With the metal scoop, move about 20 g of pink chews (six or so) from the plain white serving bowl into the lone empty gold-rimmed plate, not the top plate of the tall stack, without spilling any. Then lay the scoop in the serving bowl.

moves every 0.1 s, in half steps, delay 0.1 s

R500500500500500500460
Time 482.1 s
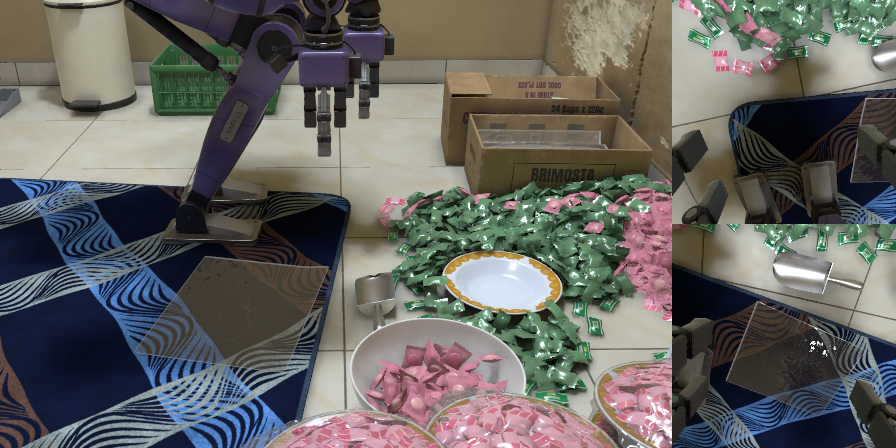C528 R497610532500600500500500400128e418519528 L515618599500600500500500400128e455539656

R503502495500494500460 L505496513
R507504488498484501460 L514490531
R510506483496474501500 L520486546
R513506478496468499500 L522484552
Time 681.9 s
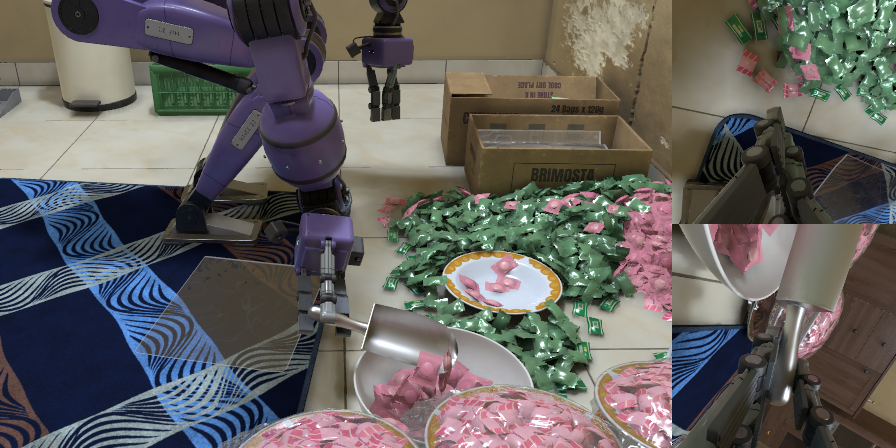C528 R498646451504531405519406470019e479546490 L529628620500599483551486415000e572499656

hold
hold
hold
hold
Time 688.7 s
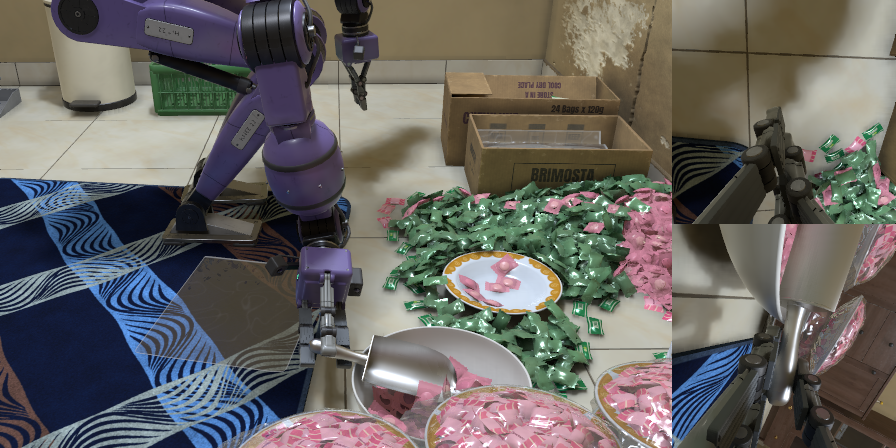C528 R498660451505530405515405471019e480559501 L517635668509600502596491526000e541519723

hold
hold
R500500500
hold
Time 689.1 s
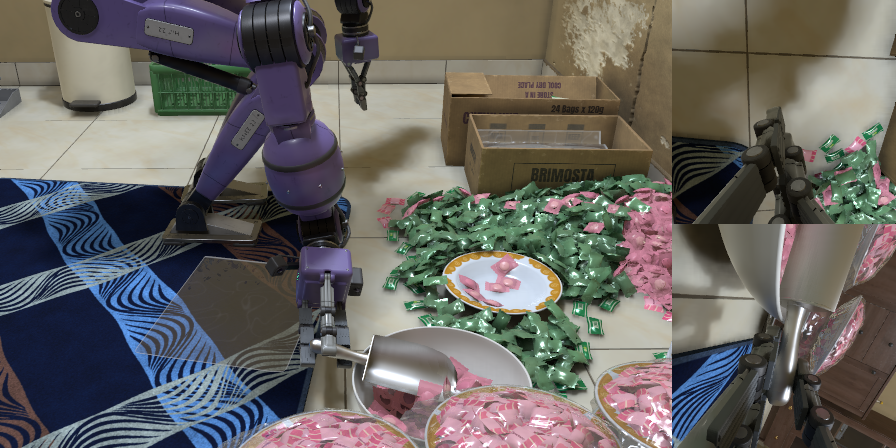C528 R498660451505530405515405471019e480559501 L517635668509600502596491526000e541519723

hold
hold
hold
R500500500500500500536
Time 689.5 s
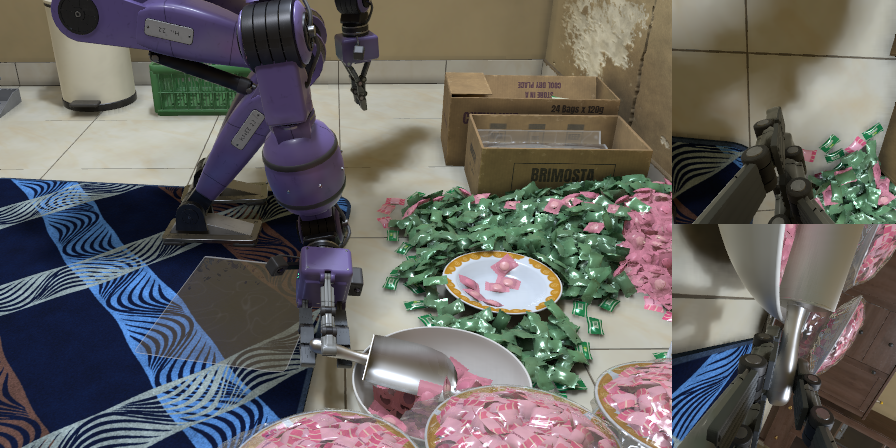C528 R498660451505530405515405471019e480559501 L517635668509600502596491526000e541519723

hold
hold
hold
hold
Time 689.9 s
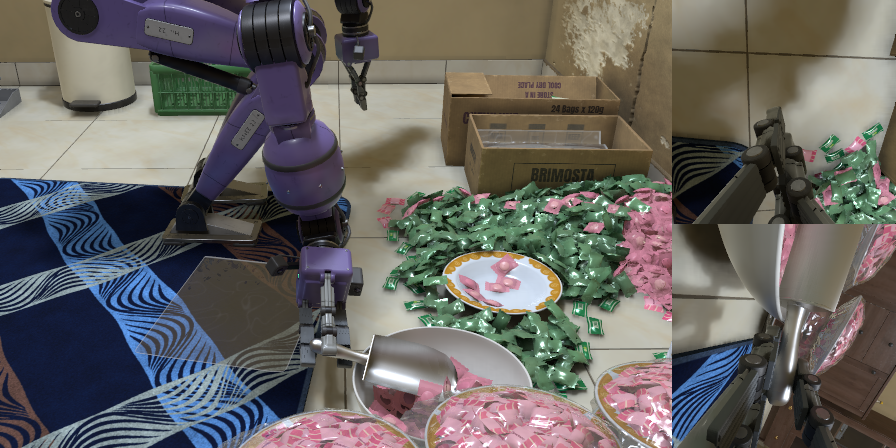C528 R498660451505530405515405471019e480559501 L517635668509600502596491526000e541519723

hold
hold
hold
hold
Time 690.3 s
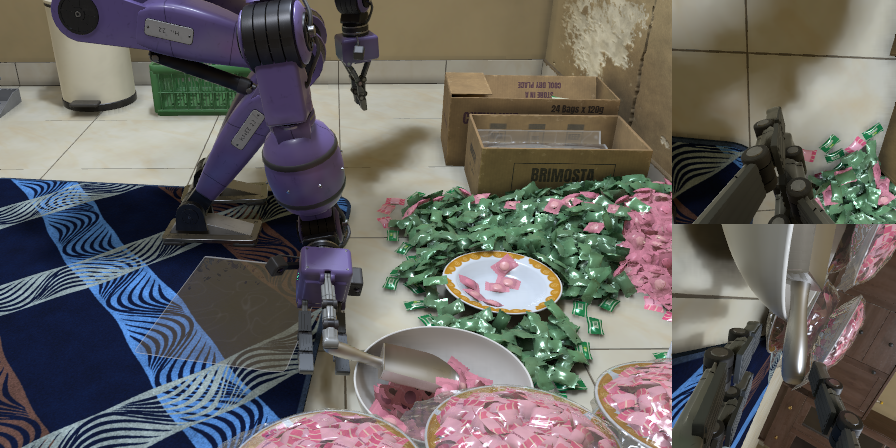C528 R498660451505530405515405471055e480559501 L517635668509600502596491526000e541519723

hold
R499500504
R498500515501500502500
R497498528
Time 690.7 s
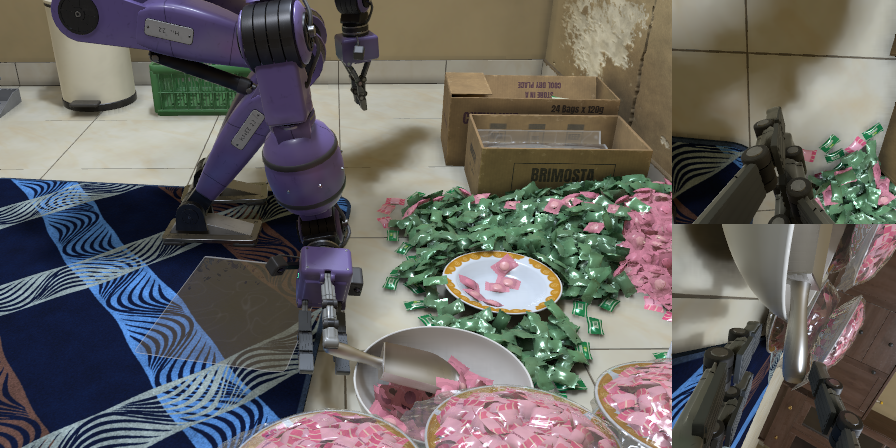C528 R498660451505530405515405471055e480559501 L517635668509600502596491526000e541519723

R498492540501500502500
R498484546
R498480548
R498478540
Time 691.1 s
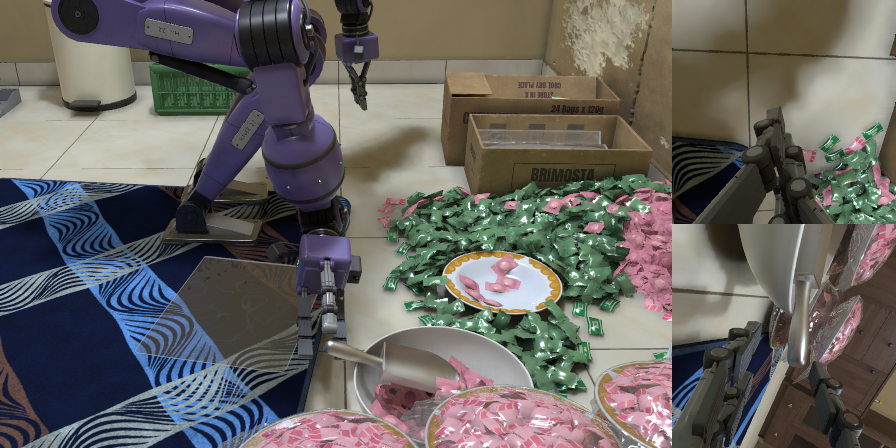C528 R497658460505531405516406471055e479558500 L517635668509600502596491526000e541519723

R499476529
R501472518500498500500
R504466507504496499500
R510456499508494500500e505452457
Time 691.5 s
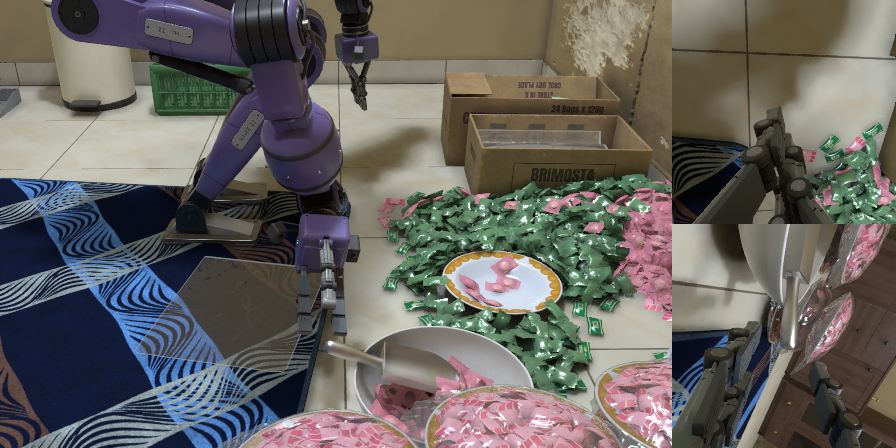C528 R497653467505531405516406470055e478555498 L517635668509600502596491526000e541519723

R518446497511490501500e511434447
R526442495515486500500
R528444495516484500500
R530452496516484500500
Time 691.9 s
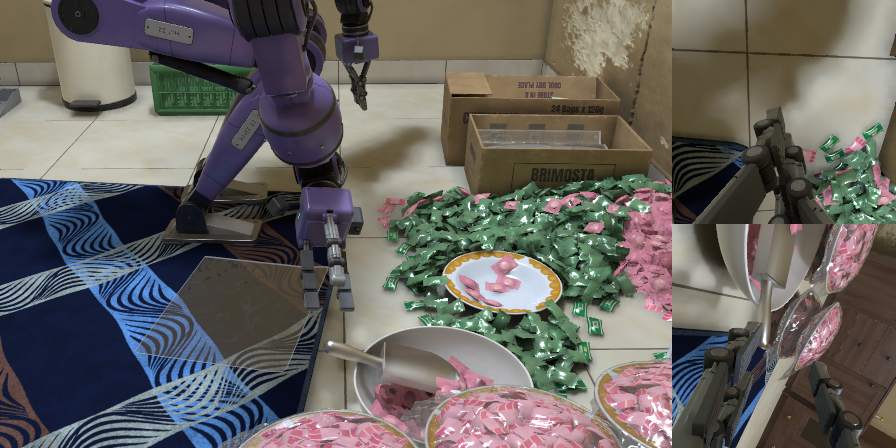C528 R501642467512539409519409463055e479542487 L517635668509600502596491526000e541519723

R534466495516484500500
R539482492515486500487
R546496486513488501500
R556506477513488501500
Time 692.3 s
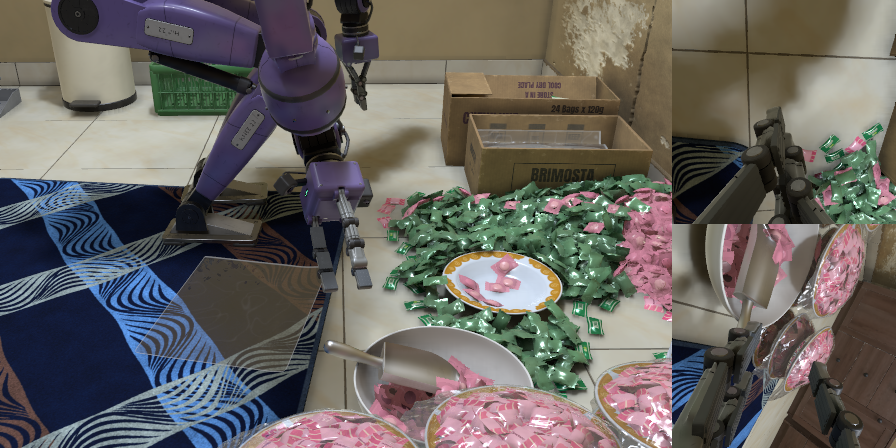C528 R508634466522550416524414455055e482528480 L517635668509600502596491526000e541519723

R568510468513488501500
R580514458515488500500e531474494
R589516452515488500500e534476495
R592518447515488500500e529486499
